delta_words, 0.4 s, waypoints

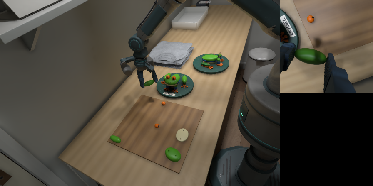R -95 610 749, -9 100 -4, -91 -10 -40, 64. Base. Camera 748, -12 66 74, 98 18 0

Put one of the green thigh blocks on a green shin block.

R right 116 up 11 away 98 cw 9 tipright 1 close 5 B500500500
